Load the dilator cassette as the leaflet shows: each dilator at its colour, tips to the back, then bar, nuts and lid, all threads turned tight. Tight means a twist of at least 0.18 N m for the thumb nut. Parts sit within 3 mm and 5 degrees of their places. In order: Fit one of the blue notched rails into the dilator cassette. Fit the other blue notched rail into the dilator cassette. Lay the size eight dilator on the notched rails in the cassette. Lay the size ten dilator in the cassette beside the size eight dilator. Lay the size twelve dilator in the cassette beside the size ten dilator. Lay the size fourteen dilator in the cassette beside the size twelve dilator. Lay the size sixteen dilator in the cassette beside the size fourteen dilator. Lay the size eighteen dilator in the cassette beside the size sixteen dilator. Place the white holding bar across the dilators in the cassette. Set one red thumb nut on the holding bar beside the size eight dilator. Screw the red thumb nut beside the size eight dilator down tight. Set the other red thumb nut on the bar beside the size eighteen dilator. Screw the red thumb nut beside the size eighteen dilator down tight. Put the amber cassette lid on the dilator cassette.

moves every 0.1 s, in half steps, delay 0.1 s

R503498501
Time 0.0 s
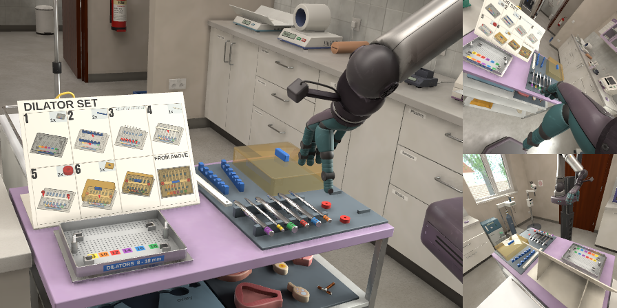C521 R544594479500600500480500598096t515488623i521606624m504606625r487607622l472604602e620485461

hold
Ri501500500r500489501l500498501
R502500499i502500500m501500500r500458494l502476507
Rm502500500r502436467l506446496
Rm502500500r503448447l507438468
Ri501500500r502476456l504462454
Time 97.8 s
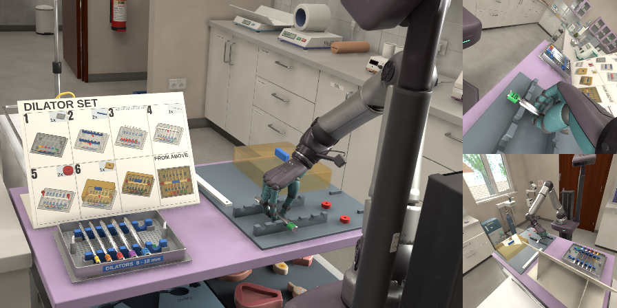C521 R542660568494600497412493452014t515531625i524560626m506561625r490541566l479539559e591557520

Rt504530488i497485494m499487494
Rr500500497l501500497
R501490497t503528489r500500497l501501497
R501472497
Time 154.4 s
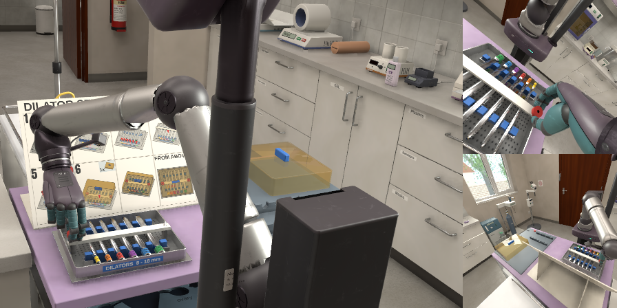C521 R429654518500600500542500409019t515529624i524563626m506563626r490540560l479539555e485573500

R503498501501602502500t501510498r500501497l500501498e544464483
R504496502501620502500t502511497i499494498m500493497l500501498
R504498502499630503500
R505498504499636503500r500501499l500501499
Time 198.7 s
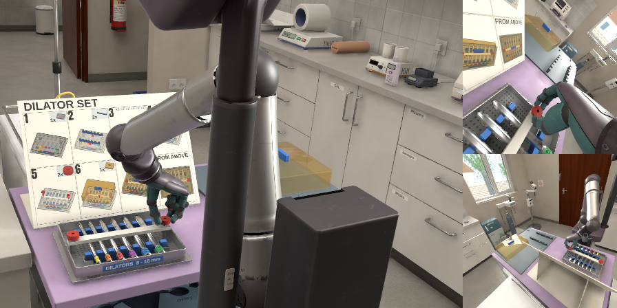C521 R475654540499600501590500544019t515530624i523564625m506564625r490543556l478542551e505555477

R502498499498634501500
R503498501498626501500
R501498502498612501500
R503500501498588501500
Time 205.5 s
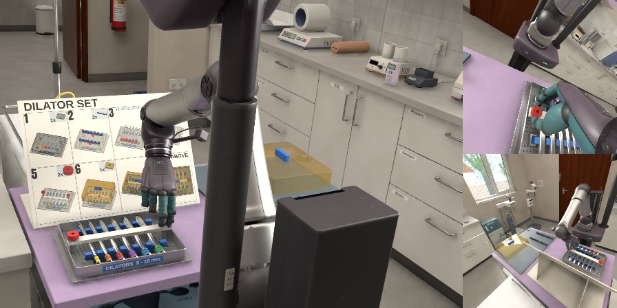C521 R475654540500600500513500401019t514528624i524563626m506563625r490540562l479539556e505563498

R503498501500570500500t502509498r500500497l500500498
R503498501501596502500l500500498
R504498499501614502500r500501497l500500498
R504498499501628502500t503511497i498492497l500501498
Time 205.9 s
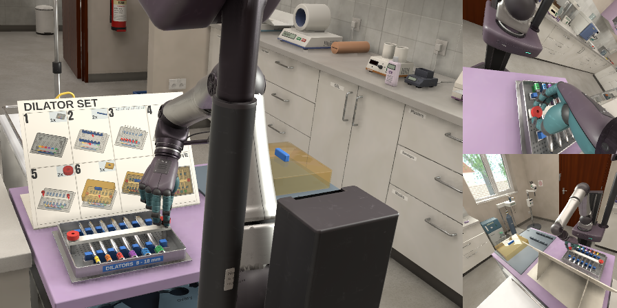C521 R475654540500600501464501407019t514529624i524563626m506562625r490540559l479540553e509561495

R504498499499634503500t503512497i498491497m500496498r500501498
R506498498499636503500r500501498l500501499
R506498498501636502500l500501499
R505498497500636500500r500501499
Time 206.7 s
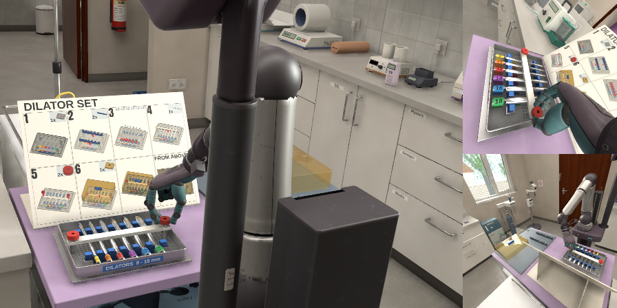C521 R475654541500600499407500536019t514529624i524563626m506563625r490542556l478541551e520551465

R497496499502592499500
R496496501503574501500
R496494501503562501500
R496494501503554501500
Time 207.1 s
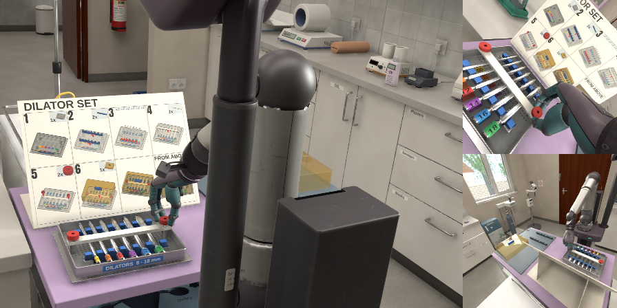C521 R475654541500600499435501576019t514528624i524562626m506562625r490543556l478541551e523550456

R498496501503548501500
R499496503503546501500
R501496502500546500500
R502496503500548500500
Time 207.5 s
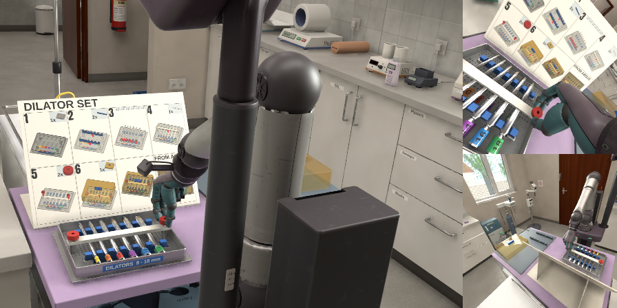C521 R475654541500600499459500591019t514528624i524561626m506562625r490543556l478541551e524550455

R502496503502552499500
R501496502502556499500t505513497m500497499
R503494501502568499500
R502494499503582501500t504512498m500498500
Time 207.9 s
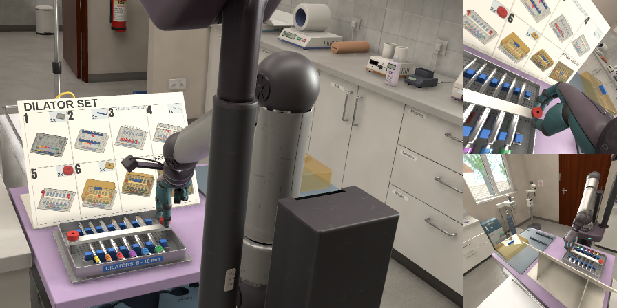C521 R475654541500600499491501600019t515528624i524561626m506562625r490543556l478541551e523550456

R501496497503600501500t504513497m500497499
R501498494503616501500
R501500494500628500500i498491497
R498500494500634500500
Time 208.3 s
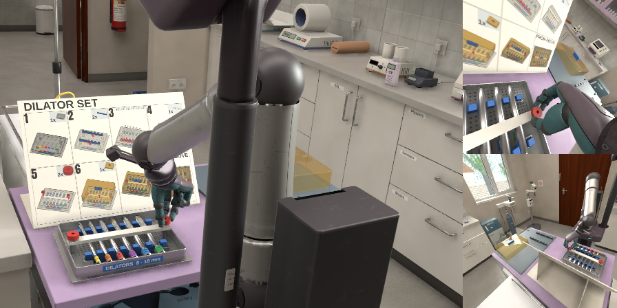C521 R475654540499600501552500585019t515529625i524562626m506563625r490543556l478541551e516551465

R499500496498636501500e414526580
R499500496498638501500
R499500498497636499500
R499498498497636499500
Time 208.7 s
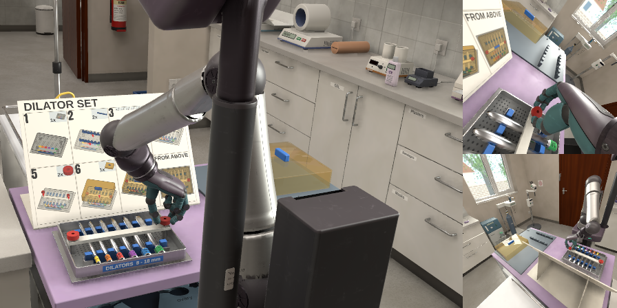C521 R475654540499600501598500522019t515529624i524563626m506563625r490543556l478541551e502555478

R500498500497630499500
R502498499498618501500
R502500499498598501500t503511497
R502500499499574503500
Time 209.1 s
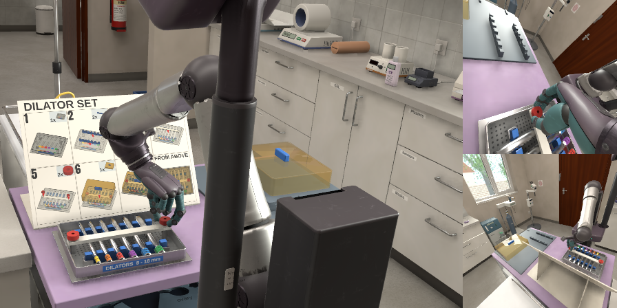C521 R475654540501600501588500453019t515529624i524563626m506563625r490543556l478541551e495561488

R502500499499550503500
hold
R502500499498510501500
Rt502507498i499492497m500497499
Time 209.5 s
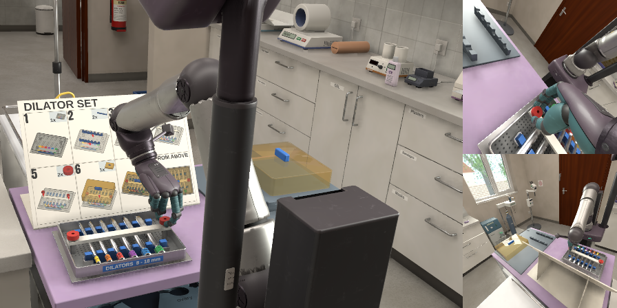C521 R475654540500600501576500435019t515529624i524563626m506563625r490543556l478541551e494562490

hold
Ri499493498
R502498499500492500500t501504499i499496499m500499500
R502498499500478500500t500501500i499500500m500501500
R502496499500454500500t500498500i500502500m500502500
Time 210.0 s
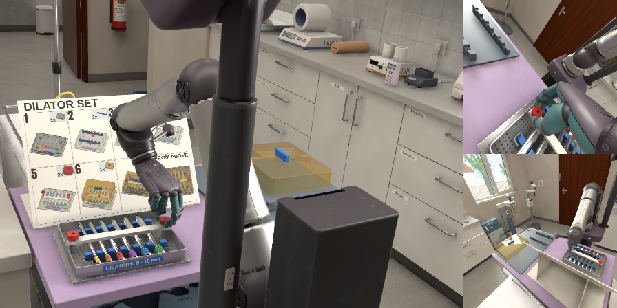C521 R475654540500600500577500437020t515528624i524563626m506563625r490543556l478541551e494562490

R502496499500428500500t500496500i500504500m500504500e515484476
R499496498500404500500t500493500i500509500m500508500r500499502l500499502
R501496497500384500500t500495500i499508499r501496503l501497503
R501494497500372500500i500504500m500504500r500499505l501498505
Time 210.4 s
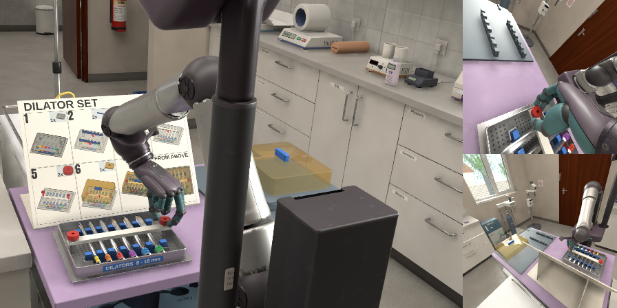C521 R475654540500600500597500475031t515523624i524570626m506569625r490543557l478541552e498559484

R502496496500366500500r500499503
R501496494502362499500i500499500r500500506
R502498496502362499500r500499505l500500502
R504496495501362502500t500501500
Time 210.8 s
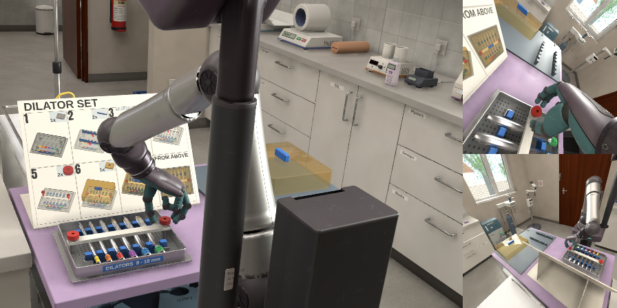C521 R475653540500600500585500552035t515522624i524571626m506572625r490540563l479539556e509553471

R503496498500364500500r500500502l500500502
R506494501500372500500
R506494506503386501500r500500501l501500502
R505494508501402502500
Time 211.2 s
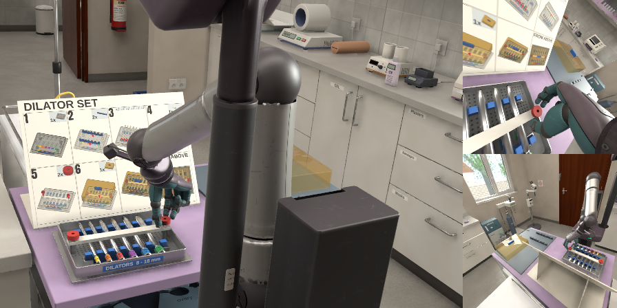C521 R475653540501600499523501597034t515522624i524571625m506572625r490540566l478539558e521550458

R503494508501420502500
R503496508501432502500
R503496505501442502500
R504498502500448500500
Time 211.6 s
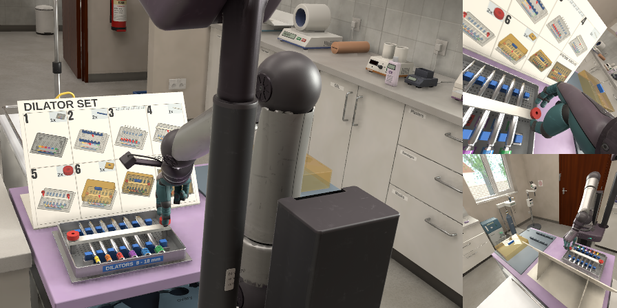C521 R475652541500600500475500597034t515522624i524571625m506572625r490540566l479539559e524550454

R503500501500452500500
R500500500502454499500
R496500498500452500500
R496498498500448500500
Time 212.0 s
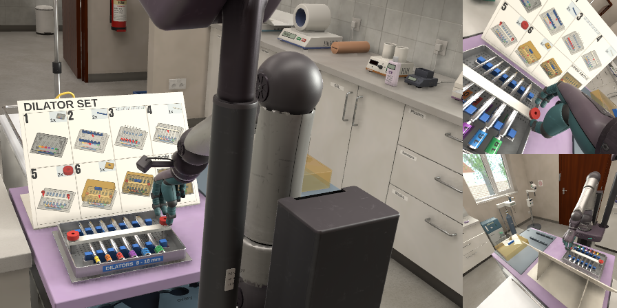C521 R475652541500600500449500586034t515523624i524571625m506572625r490540566l479539559e524550455

R496498498500442500500
R499498498501432502500
R502500499501416502500
R505502497501400502500
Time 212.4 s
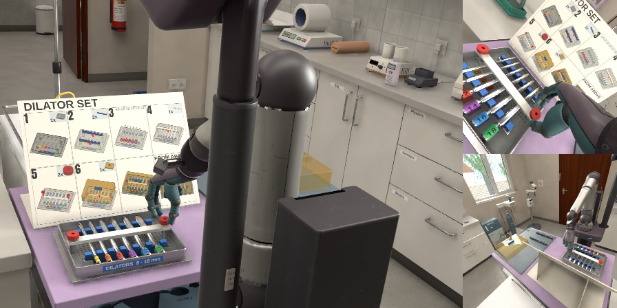C521 R474652541501600499422501563034t515523624i524571625m506572625r490540566l479539559e521550459

R508502497501382502500
R508504497501370502500
R506504498500364500500
R504504499498362501500
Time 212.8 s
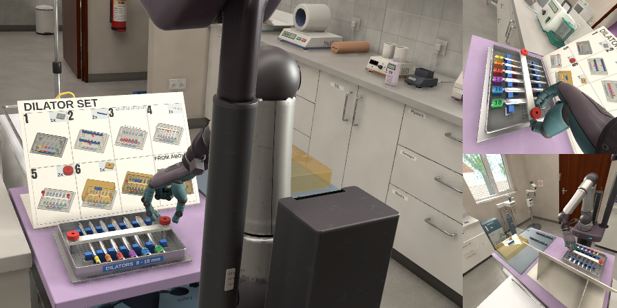C521 R475653540500600501400500509034t515523624i524571625m506572625r490540566l479539559e517551470

R503502498499362498500
R502502499499362498500
R500500500499362498500
R500500500499364498500
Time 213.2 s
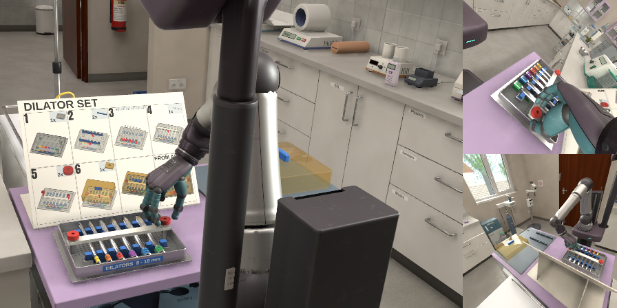C521 R475653540500600501425500434034t515523624i524571625m506572625r490540566l479539559e511557488

R500502500499374498500
R501502497499390498500
R501502497499416498500
R501502497500440500500
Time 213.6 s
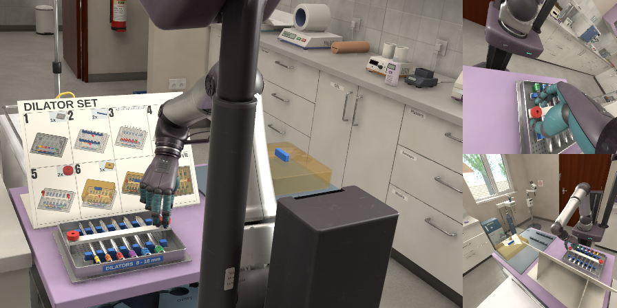C521 R475654540500600500498500400034t515523624i524571625m506572625r490540566l479539559e505563498

R502502499500466500500
hold
hold
hold
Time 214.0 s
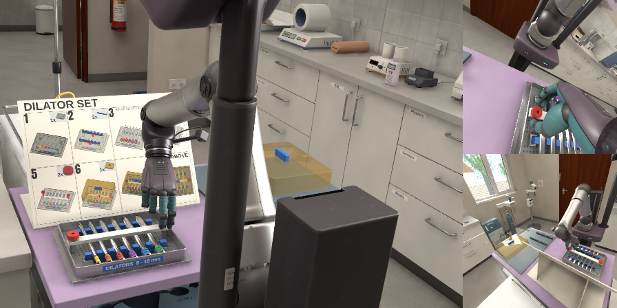C521 R475654540500600500519500402034t515523624i524571625m506572625r490540566l479539559e504563498

Rt500505500i500495500m500495500
hold
Rt500505500i500495500m500495500
Rt500504500i500495500m500495500
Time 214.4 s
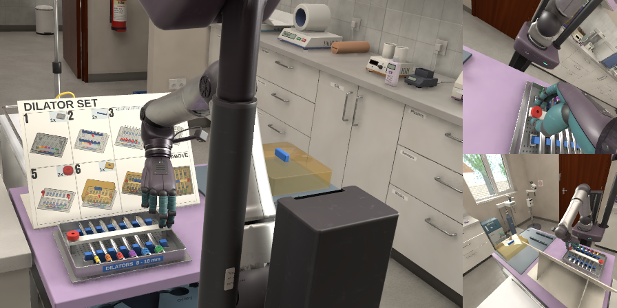C521 R475654540500600500519500402025t515527624i524567625m506567625r490540566l479539559e504563498

Rt500504500i500495500m500495500
Rt500499500i500495500m500495500
Ri500499500m500495500
Rt500504499i500498499m500499499
Rt501510498i499496499m500498499r500500498l500500499
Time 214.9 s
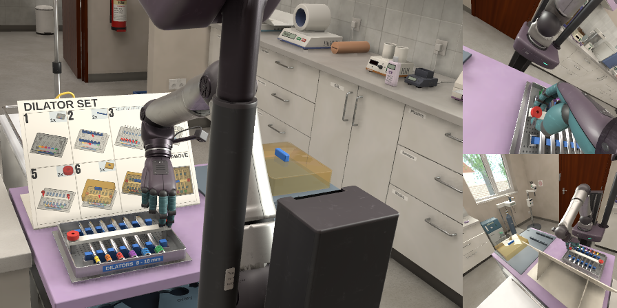C521 R475654540500600500519500402020t515527624i524563626m506562626r490540566l479539559e504563498

Rt501512497i499494498m500496497r500500497l500500497
R502500499500504500500t500509498i499495499m500496498l501500497
R503500498500516500500i499494498m500495498r500500497
R503498498500534500500r500500497l501501497e501496494
R503498501500560500500
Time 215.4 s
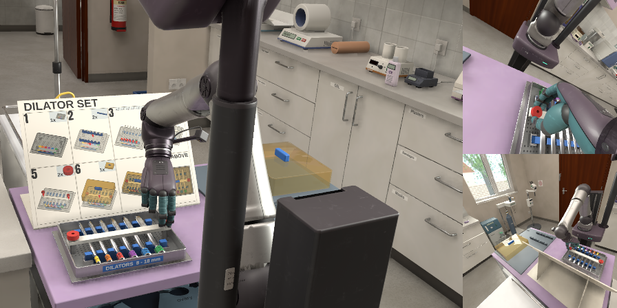C521 R475654540500600500516500401019t515529624i524563626m506562625r490540563l479539557e504563498

R503498501500584500500t502509498r500500497
R503498501501606502500r500500497l500500498
R504498499501622502500l500500498
R504498499501630502500t502510498r500501497
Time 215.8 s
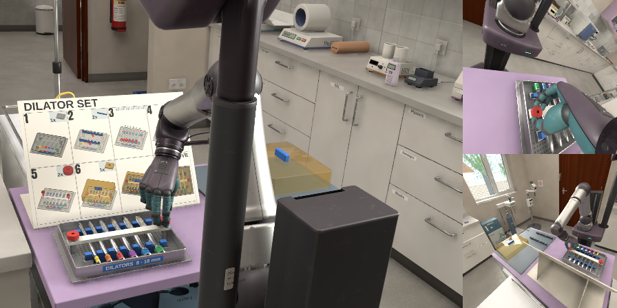C521 R475654540500600500464500407019t514529624i524563625m506562625r490540559l479540553e508560494

R504498499500636500500t502511497i499494498m500494498l500501499
R506500498500636500500t503512497l500501499
R506500498501636502500r499501499
R505498497501636502500l500501499
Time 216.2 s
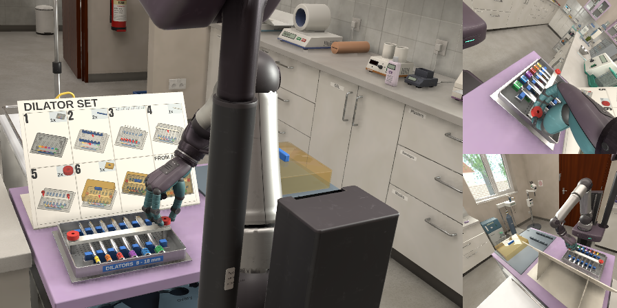C521 R475654541501600500408500460018t514529624i524563625m506563625r490541557l479541552e514554481

R505498497501634502500
R503498498500628500500i499493498r500502499
R499496498502616499500
R497496499502600499500
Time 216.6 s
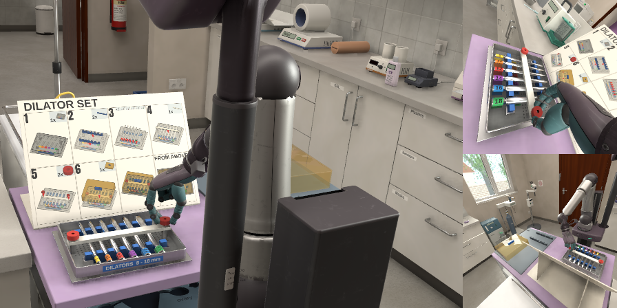C521 R475654541500600499407500537018t515530624i524563625m506563626r490542556l478542551e520550463

R497496499503582501500
R496496501503566501500
R496496501503554501500
R496496501502548499500
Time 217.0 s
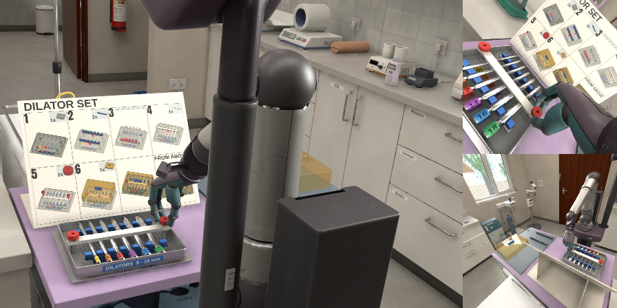C521 R475654541500600499435501576018t515529624i524562625m506562625r490543556l478542551e523550456

R498496501502546499500
R498496501502546499500
R501496502503546501500
R502496503503548501500
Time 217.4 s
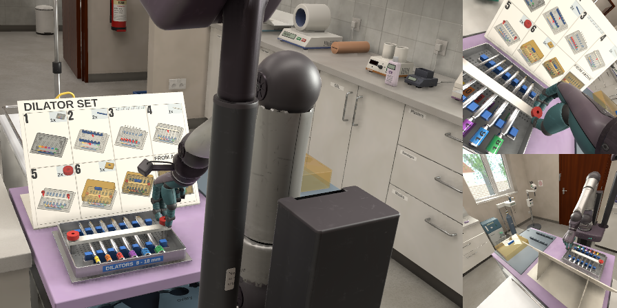C521 R475654541500600499459501591018t514529624i524562625m506562625r490543556l478542551e524550455

R501496502502552499500t504513497i499495499
R501496502502560499500
R500496500502574499500
R500496500502588499500
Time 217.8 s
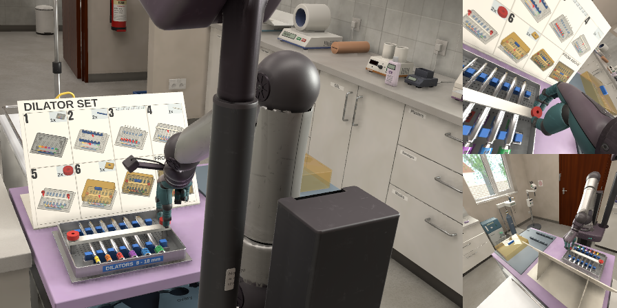C521 R475654541500600499490501600018t515529625i524562625m506562625r490543556l478542551e523550456

R499498496502606499500
R498498494502620499500
R498500494502630499500
R498500494500634500500
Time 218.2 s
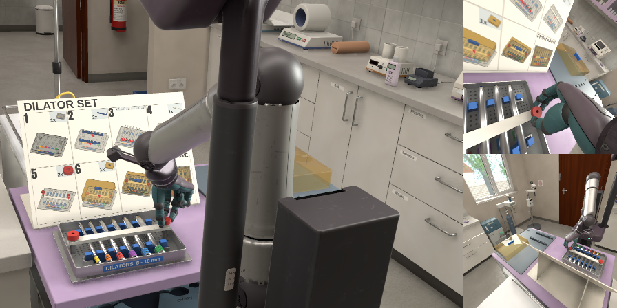C521 R475654540499600500542500591018t516529625i524563626m506562625r490543556l478542551e517550463

R498500497500636500500
R499500498499636498500i498493498
R498498501497636499500
R498498501497634499500
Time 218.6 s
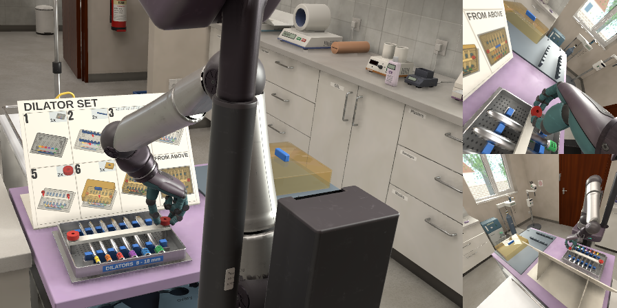C521 R475654540500600501597500524018t516530625i524563626m506562626r490543556l478542551e501556479

R501498502498624501500
R501500502498610501500
R503500501498588501500
R503500501498566501500
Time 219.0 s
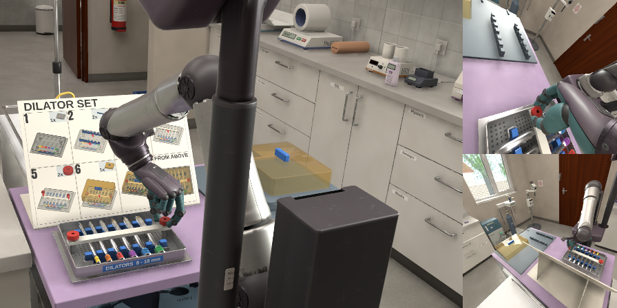C521 R475654540500600501589500454018t516530625i524563626m506562626r490543556l478542551e494561488

R503500501498538501500
R503500501498518501500
hold
hold
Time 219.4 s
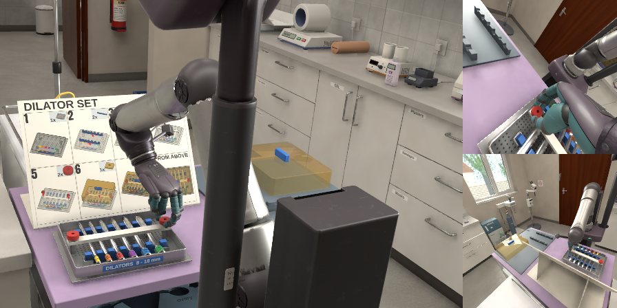C521 R475654540500600500576500435018t516530625i524563626m506562626r490543556l478542551e494562490

R503498501500486500500t501509497i499494498m500495498
R502498499500468500500t500503499i500498499m500498499
R502496499500440500500t500499500i500501500m500501500
R502496499500416500500t500497500i500503500m500503500
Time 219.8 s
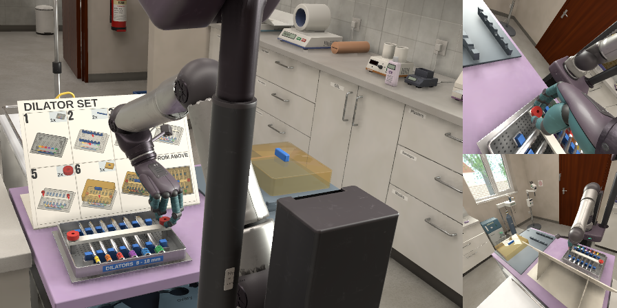C521 R475654540500600500580500440019t516529624i524563626m506562626r490543556l478542551e494562489

R502494499500392500500t500495500i500505500m500505500
R501496497500374500500t500492500i500508500m500509500r500499502l500499501
R499496496500366500500t500495500i500506500r500498506l501498505
R501496494500362500500t499498500i500503500m500504500r500498504l500499504
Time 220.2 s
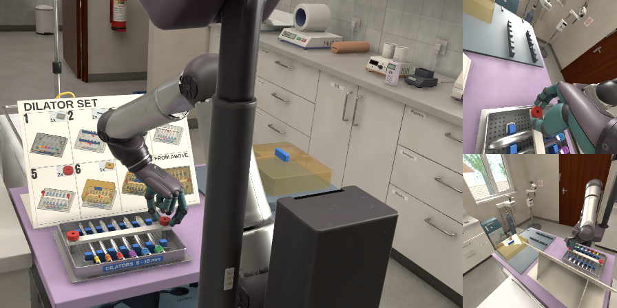C521 R475654540500600500600500493030t516524624i524569626m506568626r490543556l478541551e497558482

R501496494502362499500r500497504l500499503
R504496495502362499500r500498504l500500502
R502496496502364499500m500499500
R504496499500366500500
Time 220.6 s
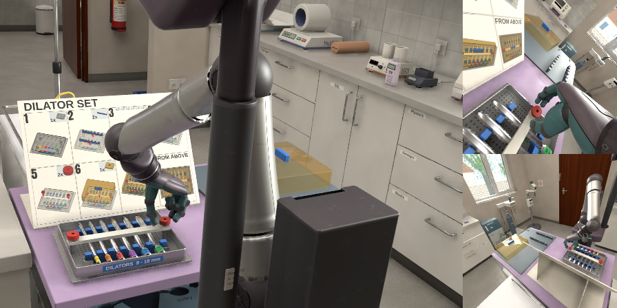C521 R475653540500600500565500576035t515522624i524572626m506572626r490539563l478540556e514551465

R504494502500378500500r500501502l500500502
R504494507501394502500
R505494508501412502500
R504496509501428502500l501500501
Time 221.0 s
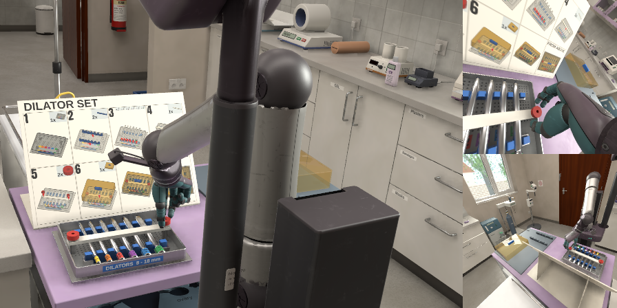C521 R475653540500600500500500600035t515522624i524572626m506571626r490540565l478540558e523550456

R504496507501438502500r500500501
R502498503500446500500
R503498501500450500500l500499501
R500500500502452499500
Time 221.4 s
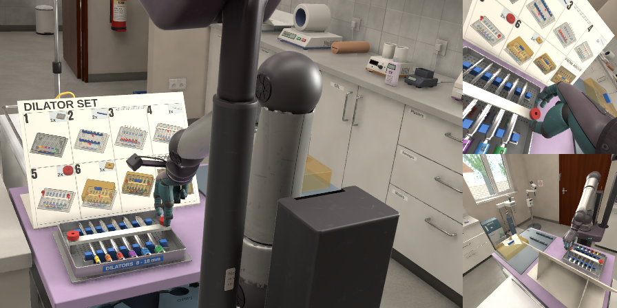C521 R475652541500600499464501593035t515522624i524572626m506571626r490540566l479540559e524550454

R497500499500452500500
R496500498500450500500
R496498498500446500500
R499498498501440502500
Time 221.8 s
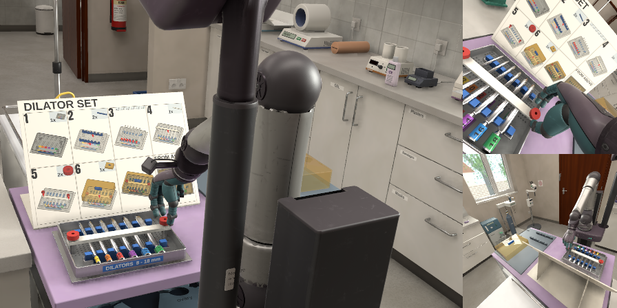C521 R475653541501600499440501580035t515522624i524572626m506571626r490540566l479539560e523550456

R501498497501426502500
R505500497501408502500
R505502497501390502500
R507504496501376502500
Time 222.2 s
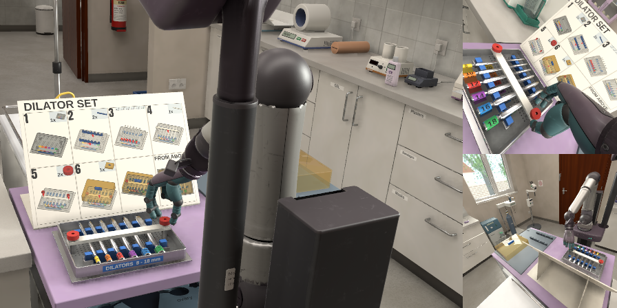C521 R475653540501600500411501545035t515522624i524572626m506571626r490540566l479539560e519550464

R508504497500366500500
R506504498500362500500
R504502499497360499500
R503502501497362499500
